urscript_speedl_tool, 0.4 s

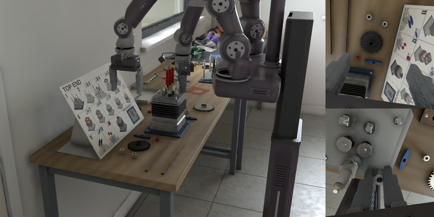R 85 522 1569, 0 100 0, -13 0 99, 16. L -131 443 1336, 1 100 0, -94 1 34, 90. Base. Camera 694, 0 36 93, 100 0 0

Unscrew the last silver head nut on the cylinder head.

speedl(in_tool([0.002, 0.002, 0.000, 0.00, 0.00, 1.21]), a=5) # right
rq_move(170) # right
speedl(in_tool([0.000, 0.002, 0.001, 0.00, 0.00, 0.00]), a=5) # left
rq_move(10) # left
set_base([0.000, 0.000, 0.000])
